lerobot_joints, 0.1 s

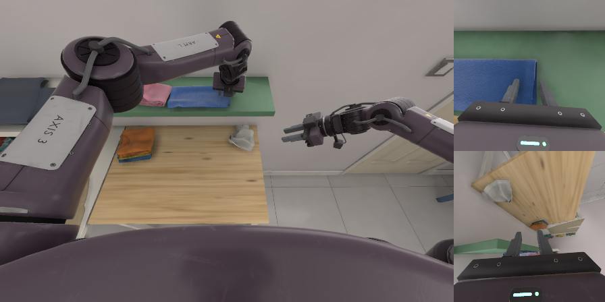R joints 62 76 -77 104 -43 23 51, 503 -226 339, 25 70 -67, -94 34 0, 32. L joints 97 -2 -107 52 -68 -13 -38, 693 0 377, 50 10 -86, -1 -99 -12, 42. Torso joints 939. Base. Head 0 58. Camera 126 -3 835, 53 0 -85, 0 -100 0
{"right_j1.pos": 62.4, "right_j2.pos": 75.8, "right_j3.pos": -76.5, "right_j4.pos": 103.9, "right_j5.pos": -42.7, "right_j6.pos": 22.9, "right_j7.pos": 50.8, "right_grip.pos": 29, "left_j1.pos": 96.6, "left_j2.pos": -2.3, "left_j3.pos": -106.7, "left_j4.pos": 52.0, "left_j5.pos": -67.9, "left_j6.pos": -12.9, "left_j7.pos": -37.6, "left_grip.pos": 38, "t1.pos": 939.4, "forward.pos": 0.0, "left.pos": 0.0, "turn_left.pos": 0.0, "pan.pos": -0.1, "tilt.pos": 58.0}

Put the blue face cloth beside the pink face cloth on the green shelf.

{"right_j1.pos": 62.4, "right_j2.pos": 75.7, "right_j3.pos": -76.5, "right_j4.pos": 103.8, "right_j5.pos": -42.7, "right_j6.pos": 23.0, "right_j7.pos": 50.7, "right_grip.pos": 29, "left_j1.pos": 96.2, "left_j2.pos": -2.2, "left_j3.pos": -106.9, "left_j4.pos": 52.0, "left_j5.pos": -67.5, "left_j6.pos": -13.1, "left_j7.pos": -37.5, "left_grip.pos": 38, "t1.pos": 939.4, "forward.pos": 0.0, "left.pos": 0.1, "turn_left.pos": 0.0, "pan.pos": -0.1, "tilt.pos": 58.0}
